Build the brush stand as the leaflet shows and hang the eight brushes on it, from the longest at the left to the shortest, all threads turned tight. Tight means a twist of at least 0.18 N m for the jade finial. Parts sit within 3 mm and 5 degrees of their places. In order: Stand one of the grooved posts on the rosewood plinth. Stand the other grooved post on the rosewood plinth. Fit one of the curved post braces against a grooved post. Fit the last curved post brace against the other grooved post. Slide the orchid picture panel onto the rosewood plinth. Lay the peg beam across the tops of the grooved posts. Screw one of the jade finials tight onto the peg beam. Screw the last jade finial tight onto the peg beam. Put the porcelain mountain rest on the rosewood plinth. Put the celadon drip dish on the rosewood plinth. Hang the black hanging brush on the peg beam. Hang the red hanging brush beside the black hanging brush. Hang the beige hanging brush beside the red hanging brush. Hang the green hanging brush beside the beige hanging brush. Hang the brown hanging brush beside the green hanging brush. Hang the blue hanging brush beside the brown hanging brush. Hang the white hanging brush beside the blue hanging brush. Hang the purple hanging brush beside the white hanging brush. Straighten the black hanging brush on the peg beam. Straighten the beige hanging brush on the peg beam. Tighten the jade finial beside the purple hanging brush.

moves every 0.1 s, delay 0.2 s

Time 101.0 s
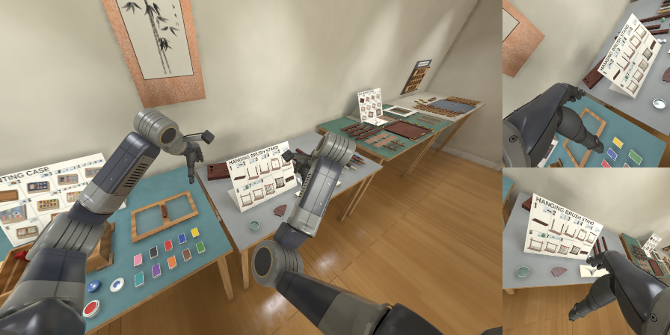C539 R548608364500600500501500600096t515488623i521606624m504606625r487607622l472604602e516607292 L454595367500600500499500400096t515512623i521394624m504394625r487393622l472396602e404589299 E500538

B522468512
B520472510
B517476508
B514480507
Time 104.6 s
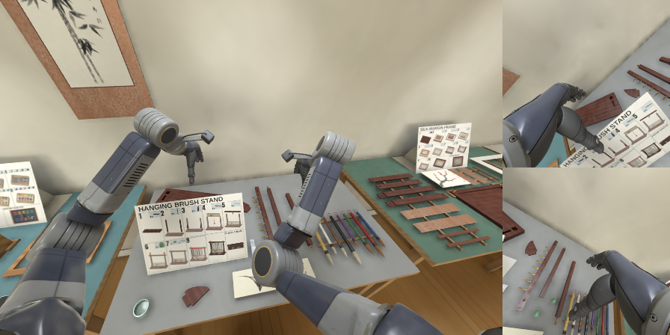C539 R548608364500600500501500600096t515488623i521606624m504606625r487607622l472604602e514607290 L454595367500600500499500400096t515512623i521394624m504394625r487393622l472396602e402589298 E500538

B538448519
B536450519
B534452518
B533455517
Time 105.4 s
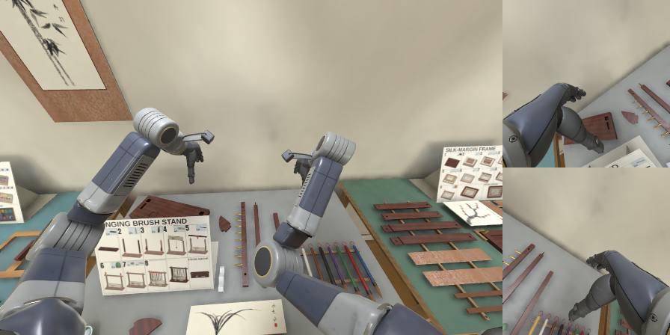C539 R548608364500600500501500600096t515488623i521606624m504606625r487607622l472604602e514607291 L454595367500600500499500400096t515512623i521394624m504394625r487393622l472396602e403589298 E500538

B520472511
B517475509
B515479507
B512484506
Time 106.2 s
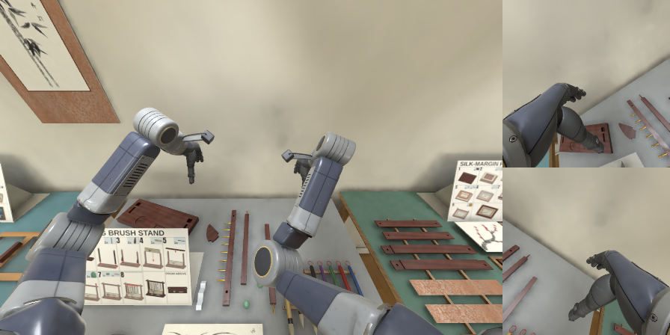C539 R548608364500600500501500600096t515488623i521606624m504606625r487607622l472604602e516607292 L454595367500600500499500400096t515512623i521394624m504394625r487393622l472396602e404589299 E500538

hold
hold
hold
hold
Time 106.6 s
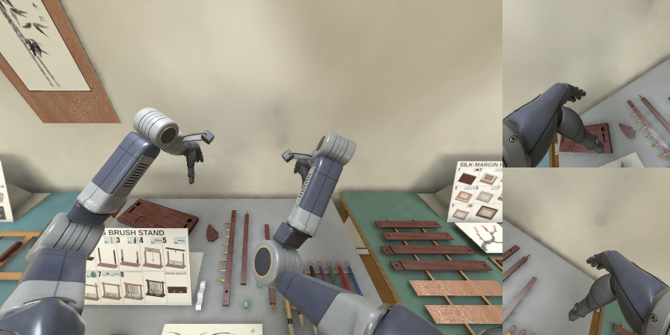C539 R548608364500600500501500600096t515488623i521606624m504606625r487607622l472604602e517607293 L454595367500600500499500400096t515512623i521394624m504394625r487393622l472396602e405589300 E500538

hold
hold
hold
E500506
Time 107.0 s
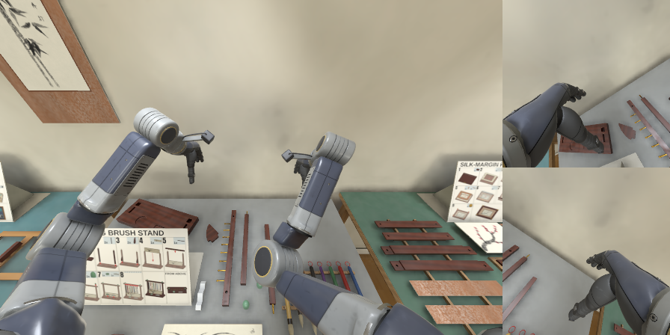C539 R548608364500600500501500600096t515488623i521606624m504606625r487607622l472604602e517607293 L454595367500600500499500400096t515512623i521394624m504394625r487393622l472396602e405589299 E500538

E500526
E501553
E501571
E501568
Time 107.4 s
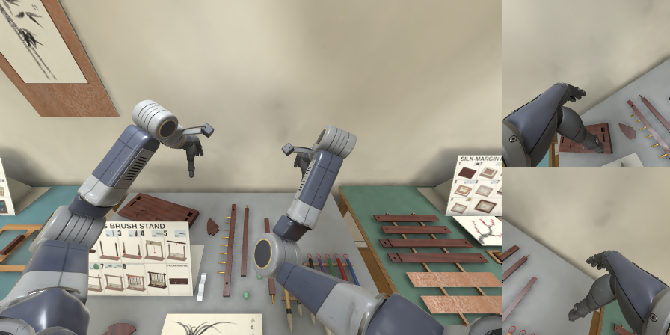C542 R548607365500600500501500600096t515488623i521606624m504606625r487607622l472604602e517606293 L454594368500600500499500400096t515512623i521394624m504394625r487393622l472396602e405587300 E500541

E500546
hold
hold
hold
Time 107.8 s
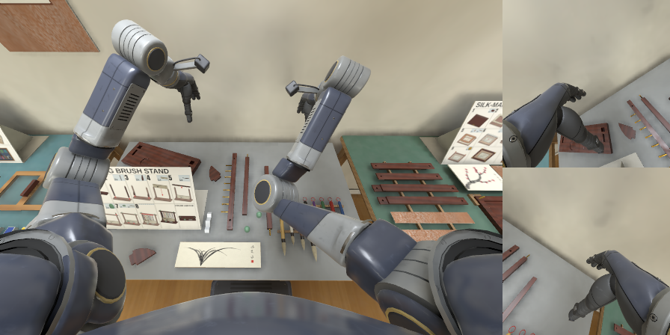C558 R549602367500600500501500600096t515488623i521606624m504606625r487607622l472604602e517601296 L455589370500600500499500400096t515512623i521394624m504394625r487393622l472396602e405583303 E500557

hold
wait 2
R508503505503497502500 L508505503500505500500t500495501i500504501m500505500r500505500l500503502
R516507510505494504500 L516511507500510500500t500489501i500512501m500512500r500512500l500509505
R523510505506492506500 L523515510500513500500t500488501i500513501m500512500r500512500
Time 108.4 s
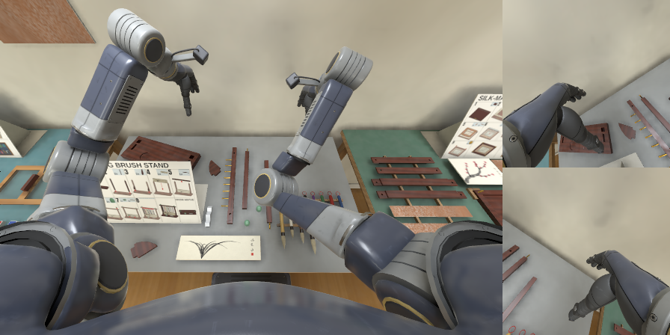C558 R548602367500600500501500600096t515488623i521606624m504606625r487607622l472604602e517601296 L455589370500600500499500400096t515512623i521394624m504394625r487393622l472396602e405582303 E500557

R525511495507491507500 L526517512500516500500t500487500i500511500m500512500r500512500l501509504
R525510478508491507500 L528520511500518500500t500488500i500511500m500512500r500512500l501510503
R523509464508491506500 L528522509501519500500t500488500i500511500m500512500r500512500l500511502
R522508455507492506500e509514493 L528526504501519500500t500489500i500511500m500512500r500512500l500512501
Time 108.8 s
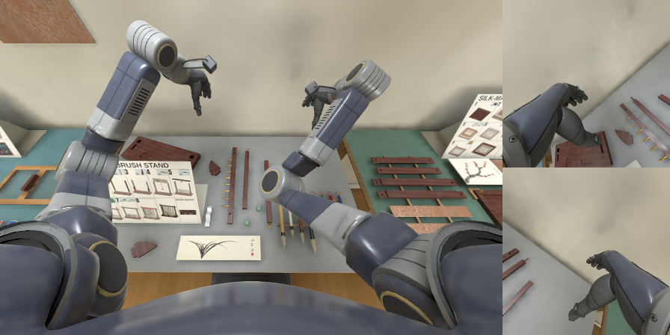C558 R556606369492599508490491599096t515488623i521606624m504606625r487607622l472604602e522603297 L464595375500600499479499402075t515498625i521409626m504408625r488407622l472405607e409585304 E500557

R520508454506493506500e509511495 L527528498501518500500t500494500i500501500m500501500r500505500l500505500
R514506465504494504500 L521523495501513499500t501481497i500508499m500504499r500504500l500504500
R509505477502496503500 L515517494500509499500t500501500i500501500m500501500
R507503483502497502500 L511514493500507500500t501487497i500511498m500508499
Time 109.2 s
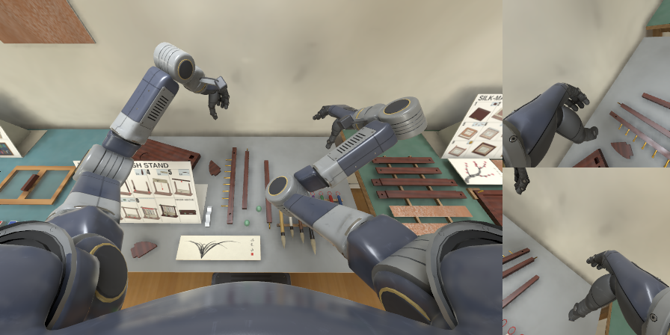C558 R565609352482597518480478596096t515488623i521606624m504606625r487607622l472604602e527609295 L476607377499600500453499412049t515485624i521421626m504421625r488422622l473419609e414590305 E500557

R507502484502497502500 L509513493500506500500t499506501i500499500m500502500e500505497
R510500485502498501500e530526485 L510513493500507500500
R509503481502497502500e548543466 L513518490500509500500
R509508474502495504500e544537463 L522529484500513500500
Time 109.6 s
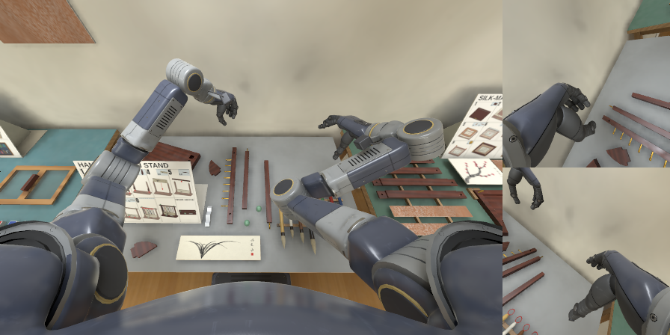C558 R569611343477595522475473593096t515488623i521606624m504606625r487607622l472604602e534616291 L482615375500600500441500419036t515477624i521426625m504425625r488423622l472421609e415595304 E500557

R508506476503496504500e529522472 L527537479500517500500
R504503488e513510486 L527541477500518500500
R500501497500499501500e504502497 L526541477501518499500
L526542476500518499500
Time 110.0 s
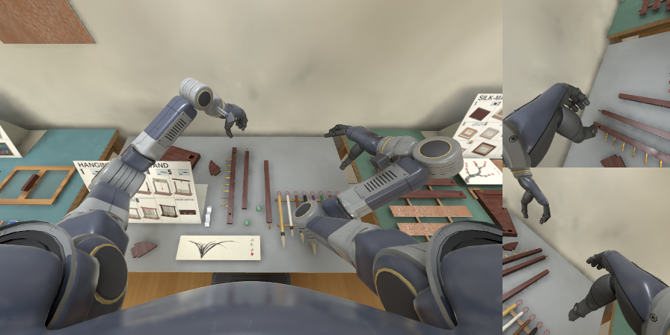C558 R572613335473593524472469591096t515488623i521606624m504606625r487607622l472604602e546626280 L489626369499600499427499431043t515482624i521423625m504424625r488423622l472421609e417600301 E500557

L526541475500518500500
R500499499 L527541475500518500500
L528541475500518500500
L527541477500518500500
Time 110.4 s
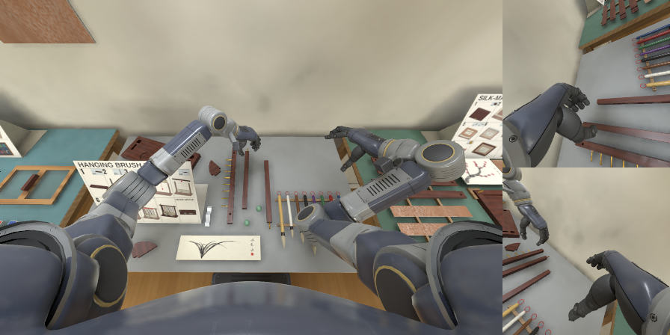C558 R572613335472593523471469591096t515488623i521606624m504606625r487607622l472604602e548627279 L501645358500600500411499454043t515482624i521423625m504424625r488423622l472421609e422609297 E500557

L527541478500518499500e518506501
L527539479501518499500
L524535481501516500500
L520529484500514500500
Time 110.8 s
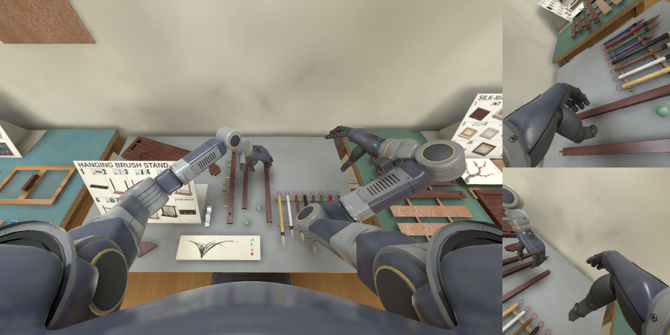C558 R572613335472593523471469591096t515488623i521606624m504606625r487607622l472604602e547627280 L513663348500600499402499480043t515482624i521423625m504424625r488423622l472421609e429613296 E500557

L513520488500510499500
L506509494
hold
hold
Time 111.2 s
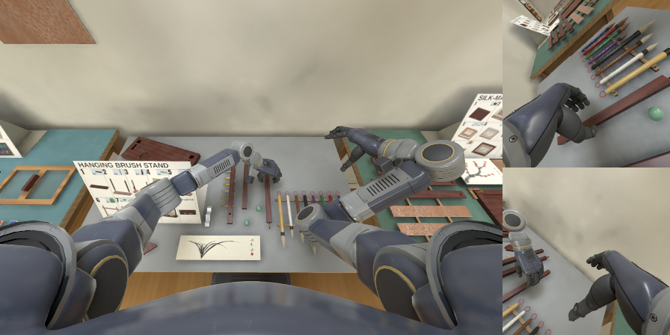C558 R572613335472593523471469591096t515488623i521606624m504606625r487607622l472604602e547627279 L522677341500600500400500502043t515482624i521423625m504424625r488423622l472421609e437615296 E500557

hold
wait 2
R499499498 L499499498
hold
hold
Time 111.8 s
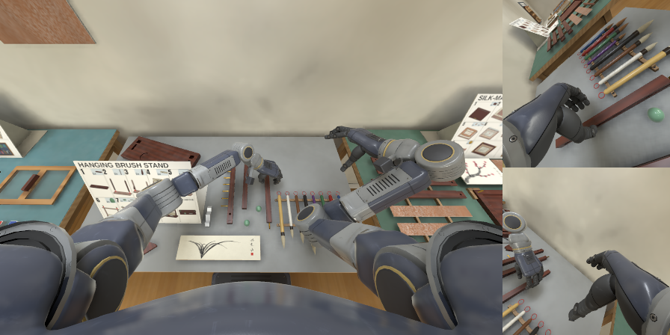C558 R572613335472593523471469591096t515488623i521606624m504606625r487607622l472604602e547627279 L523677341500600500400500501043t515482624i521423625m504424625r488423622l472421609e438615296 E500557

hold
L499506499
L499513500t500496500i500504500m500503500r500504500l500503500
L499518500500501501500i500505500m500504500r500505500l500504500
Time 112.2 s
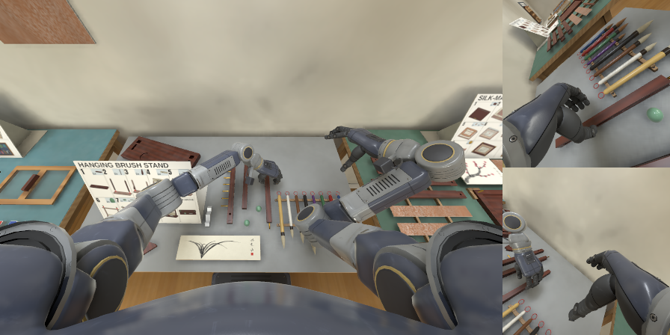C558 R572613334472593523471469591096t515488623i521606624m504606625r487607622l472604602e547627279 L522677341500600500400500501043t515482624i521423625m504424625r488423622l472421609e437615296 E500557

L499519500t501500500i500501500m500501500l500504500
L499517499t501495499i500501500m500501500
L498514499t500499500i500501500m500502500
L499510499t500496500i500503500m500501500
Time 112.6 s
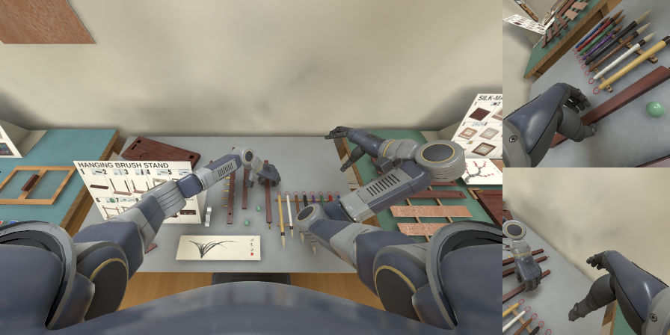C558 R572613334472593523471469591096t515488623i521606624m504606625r487607622l472604602e547627279 L522685341499600500400499502038t515480624i521427625m504427625r488428622l472426609e440616296 E500557

L500506499t500491498i500506499m500502499
Lt500501500i500501500m500500501
Lt500499501i500502501m500503501r500504500l500504500
Lt500499501i500503501m500504501r500505500l500505500
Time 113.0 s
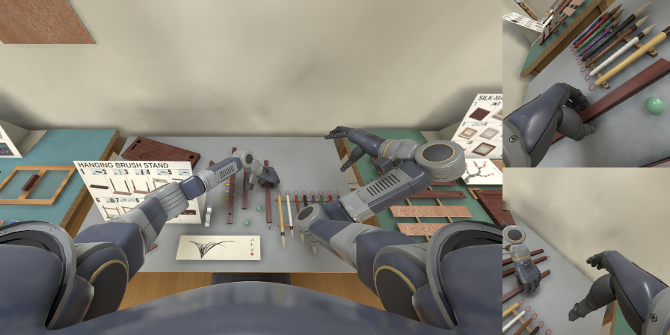C558 R572613334472593523471469591096t515488623i521606624m504606625r487607622l472604602e547627279 L522689341499600500400499502027t515472623i521431625m504429624r488428622l472426609e442617295 E500557

Li500505500m500505500r500505500l500505500
Lt500495500i500507500m500506500r500505500l500505500
Li500506500m500506500r500505500l500506500
Lt500496500i500501500m500506500r500505500l500506500
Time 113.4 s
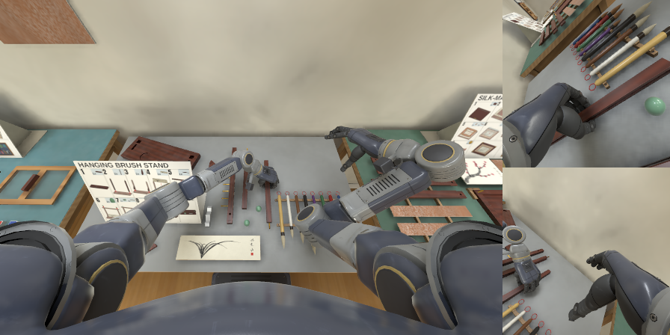C558 R572613334472593523471469591096t515488623i521606624m504606625r487607622l472604602e547627279 L522689341499600500400499502023t515472624i521435626m504433626r488434622l472431609e442617295 E500557

Lt500499499i500503499m500501499r500507500l500507500
Lt500493498i500506498m500501499r500501500
Lt501487496i500508497m500502498r500502499
Lt501483496i500508498m500503499r500503499
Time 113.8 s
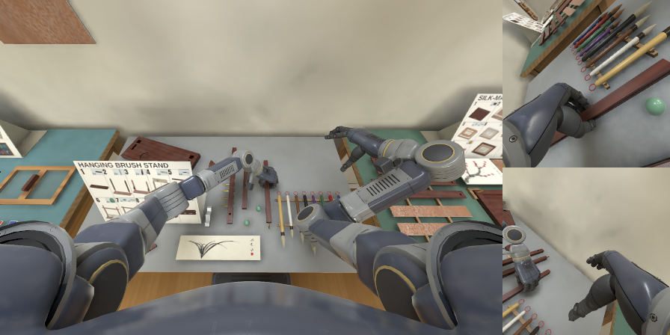C558 R572613334472593523471469591096t515488623i521606624m504606625r487607622l472604602e547627279 L522689341499600500400499502019t515471625i521438626m504437625r487439622l472440610e442617295 E500557

Lt501484496r500502499
Ll501502499
L499494499t501486496r500503499
L499487499r501502499
L500478499e491495505
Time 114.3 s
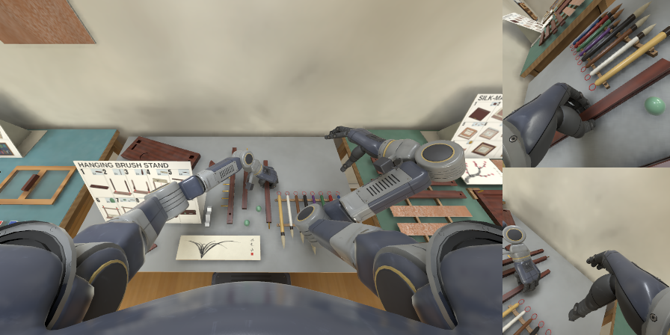C558 R572613334472593523471469591096t515488623i521606624m504606625r487607622l472604602e547627279 L522689341499600500400499502017t516470625i522438626m504438625r487438622l472441609e442617295 E500557

L500472499l500499500e490493506
L499471499e491493505
L499475499
L500486499
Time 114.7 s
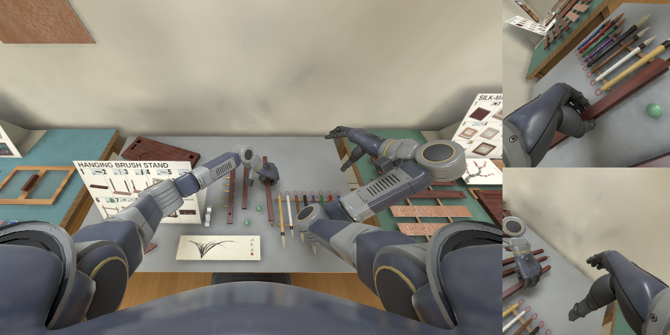C558 R572613334472593523471469591096t515488623i521606624m504606625r487607622l472604602e547627279 L522678341499600500400499502017t516470624i522438626m504438625r488439621l473441609e437615297 E500557

L500495499
hold
hold
hold
Ri501500500r500492501l500499501
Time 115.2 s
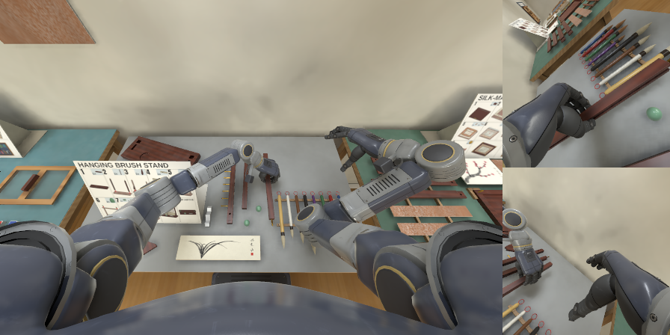C558 R572613334472593523471469591096t515488623i521606624m504606625r487607622l472604602e547627279 L522674341499600500400499502017t516470624i522438626m504438625r488439621l473441609e437614297 E500557

Ri502500500m501500500r500462496l502480507
Ri502500500m502500500r502438471l505448498
Rm502500500r502449450l507439471
Rr503477453l505462452
Rl502489465
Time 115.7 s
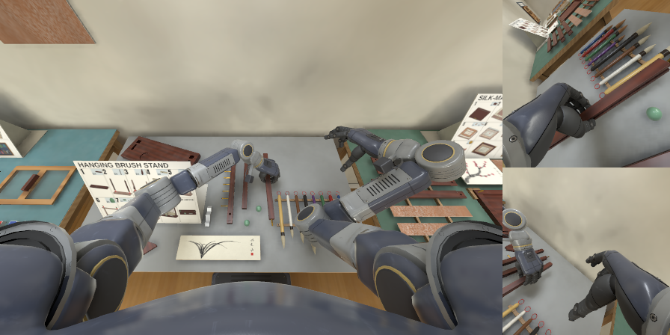C558 R572613334472593523471469591096t515488623i523605624m505606625r488551604l475562606e547627279 L522674341499600500400499502017t516470624i522438626m504438625r488439621l473441609e437614297 E500557

Rl500501484
Rr500500498 Lt499486495m500503498r500501500l499500500
R499499499498501501500t500508501i500489501m500492500r500500499l500500497e505502498 L498493497499500501500
R498498499494503502500t500512501i500485501m500488500e514504495 L494483492496499503500
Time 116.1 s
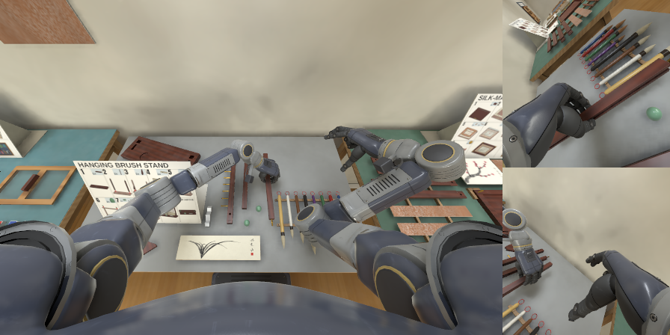C558 R572613334472593523471469591096t515488623i523606624m506606625r490540567l479539561e547627279 L522674341499600500400499502017t516470624i522438626m504438625r488439622l472441609e437614297 E500557

R497498499490504503500t500513501i501487500m500488500e522504493 L491473488492497505500
R495498500487505504500t500512500i501489500m500488500e530504492 L488466484489496507500
R495499500485506505500t500513500i500488500m500488500e537502491 L486461482488496508500
R495499500484506505500t500512500i500488500m500488500e541499491 L486459481488496508500
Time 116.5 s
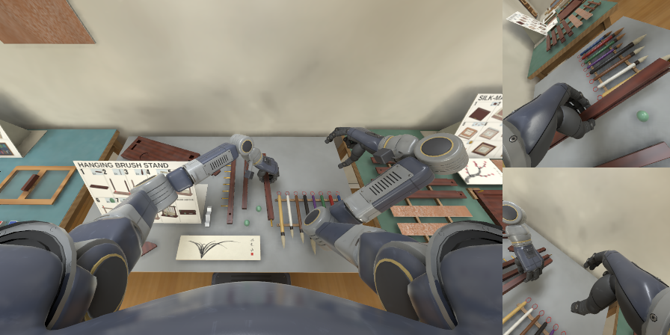C558 R571613334470594514476478595075t515501624i524590625m506593625r490540566l478539560e553628277 L519666338494599491400494500016t516469624i522438626m504438625r488438622l472440609e435612299 E500557

R494498500484506505500t500510500i500495500m500489500e542495493 L485458480487496509500
R494499500483506505500t500503500i500497500m500495500e541492495 L485458480486496509500
R494499500483506505500t500503500m500497500e539489497 L485457480486496509500
R494499500483506505500t500503500i500497500m500498500r500500499e537487498 L485457480487496509500
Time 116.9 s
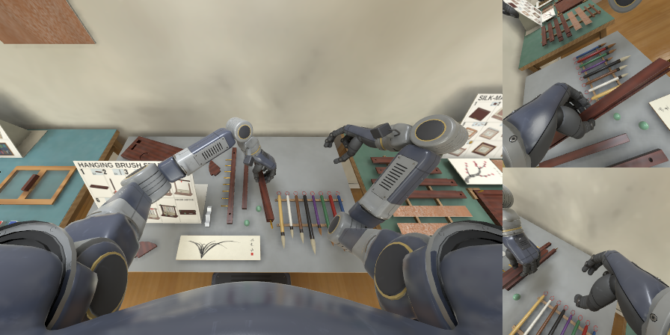C558 R568612334462592491487504599047t515515624i524578625m506578625r490540566l478539560e574627273 L511646328481594470402479496016t516469624i522438626m504438625r488438622l472440609e430605304 E500557

R494499500484507505500t501515498i499491499m500492498r500500497l501501498e533485500 L485459480487496509500
R495499500484507505500t500505499i500497499m500497499r500500499l501500500e529484502 L485461481487496508500
R496499500483506505500t500497500i500503500m500502500r500500501l500500501e527482504 L487464483488497507500
R497499501483506505500e524481505 L489470486490497506500e498486507
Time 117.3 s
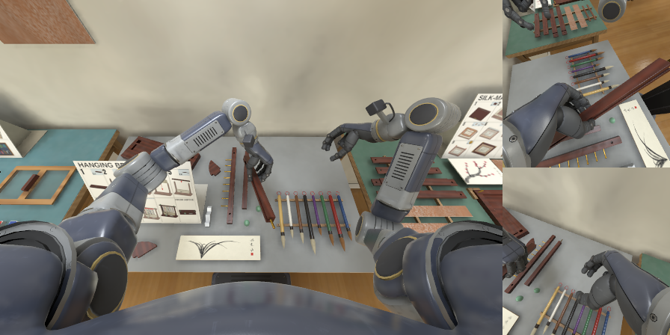C558 R566612334453584473496529596031t516525623i523571625m506572624r490540565l479539558e589620273 L504628319472583452406465495016t516469624i522438626m504438625r488438622l472440609e429598308 E500557

R498498502484507505500e521481505 L492480490494498505500i499509497r500503499l501501500e497486506
R498498502484507505500e519481506 L496491495497499502500e498492504
R498498501483506505500e517481507
R498498502483506505500e515482507
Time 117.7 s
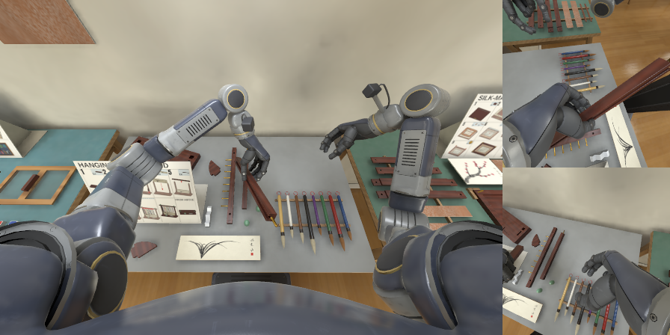C558 R565611334443571458502552585043t515518624i524576625m506576625r490540566l478539560e599612275 L501619315468576444409459495016t516469624i521438626m504438625r488439622l472441609e428593310 E500557

R498498502484507505500e513482506
R498499501484507505500e512483505
R498499500484506505500e510484506
R497499499484506505500e508486506
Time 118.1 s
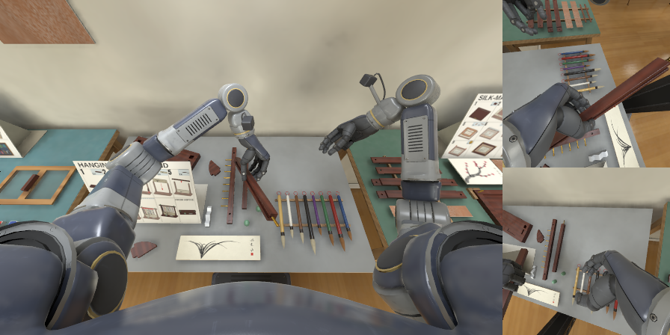C558 R564610335433553448504573569043t515518624i524576625m506576625r490540566l478539560e605604277 L501619315468576443409459496016t516469624i521438626m504438624r488439622l472441609e428593310 E500557

R495500499483506505500e506487505
R493501498483506505500e505489504
R492501497484506505500e504491503
R492501496484507505500e503493503
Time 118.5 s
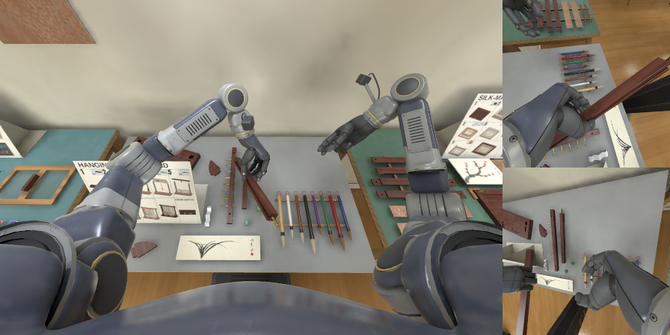C558 R562610335425533443503588547043t515518624i524576625m506576625r490540566l478539560e608599279 L501619315468576443409459496016t516469624i521438626m504438624r488439622l472441609e428593310 E500557

R492501496483507505500e502494502
R492502495483506505500e502495503
R490502494484506505500e502496501 Lt499487496m501503499l499500500
R488503493484506505500e504495499
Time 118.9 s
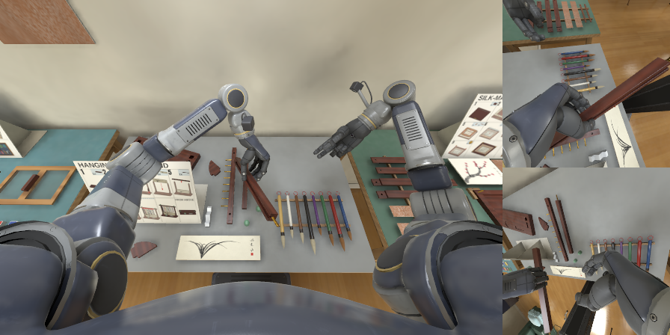C558 R558610333417512445499597523043t515518624i524576625m506576625r490540566l478539560e609596279 L501619315468576443409459496016t516469624i521438626m504438624r488439622l472441609e428593310 E500557

R484505490483506505500e505496496
R478507486483506505500e505499493
R473508482484506505500e505501490
R469510479484506504500e503505488
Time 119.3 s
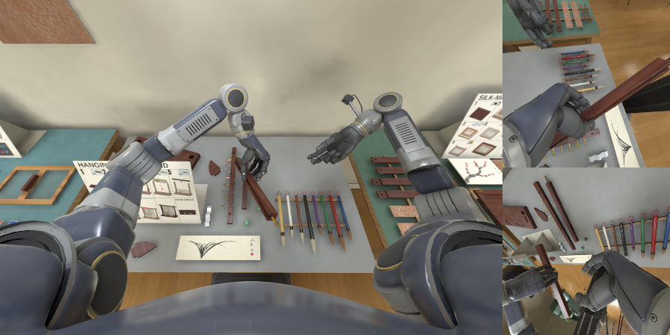C558 R551611330412492453491600499043t515518624i524576625m506576625r490540566l478539560e611595277 L501619315468576443409459496016t515470624i521438626m505438625r488439622l471441609e428593310 E500557

R466511477483507504500e498514486
R465511476483507505500e494522484
R466512476483506505500e491524483
R466512476484506505500e489524482
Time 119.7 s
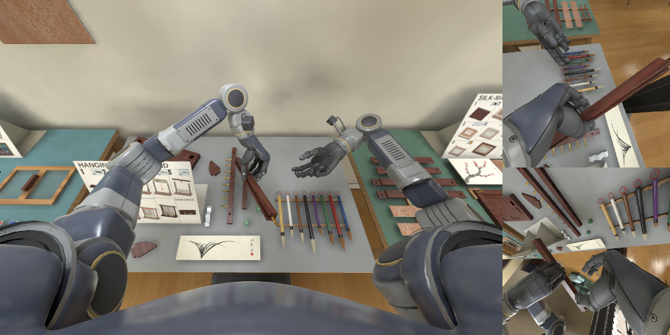C558 R537616321409474466483595475043t515518624i524576625m506576625r490540566l478539560e611601270 L501619315468576443409459496016t515470624i521438626m505438625r488439622l471441609e428593310 E500557

R466511477484506505500
R467510477484506504500 Lm500502500l501501500
R471509479486505504500
R476507483489504503500
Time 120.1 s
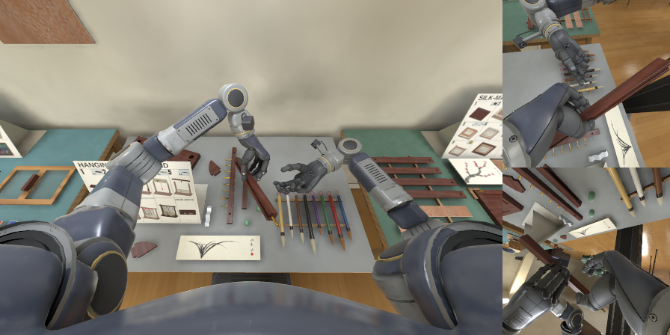C558 R522620313410461483472584454043t515518624i524576625m506576625r490540566l478539560e606612261 L501619315468576443409459496017t515470624i521438626m505438625r488439622l472441609e428593310 E500557

R483505489492503502500 L499499499
R492502495
hold
hold
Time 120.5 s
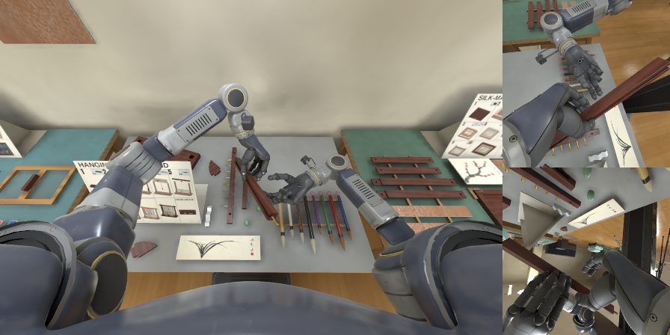C558 R515622308411455492466577446043t515518624i524576625m506576625r490540566l478539560e602617256 L501619315468576443409459496017t515470624i521438626m505438625r488439622l472441609e428593310 E500557

R495497498500499500500t500504500i500496500m500497500
R489495497499499500500i500499500m500499500
R485493497t500508499i500497500m500497500r500500498l501500498
R484492497t499500500i500499500m500500501r499500500l501500500
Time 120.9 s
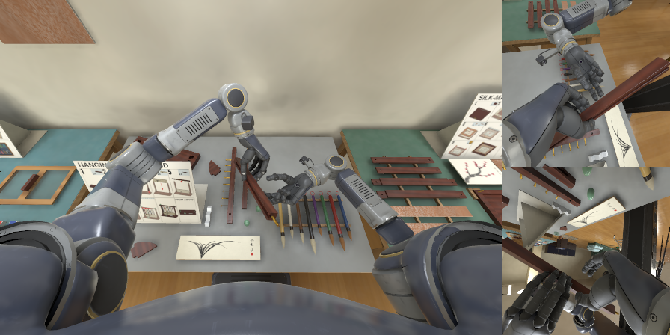C558 R513621308411456492467576445038t515521624i524574625m506575625r490540566l478539560e601617256 L501619315468576443409459496017t515470624i521438626m505438625r488439622l472441609e428593310 E500557

R485492497500499500500t500504500i500497500m500497500r500500499l500500499e499499508
R486493498t500498501i500499500m500498500r500500501l500500501e499499508
R489494498t500504500i500498500m500497500r500501500e498500506
R491496498t500498500i500500501m500499500r500500501e498501503
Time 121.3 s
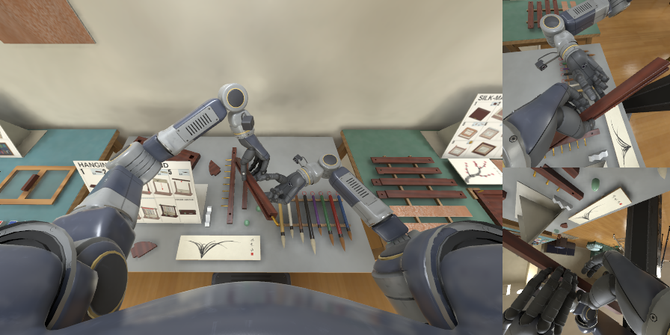C558 R507619307411456491467576444033t515524624i524572625m506573625r490540565l479539559e601617258 L501619315468576443409459496017t515470624i521438626m505438625r488439622l472441609e428593310 E500557

R495498498t500498500i500501500e499500502
Rt500503500i500496500m500496500
R500499499499500500500i500494500m500495500
Rm500495500
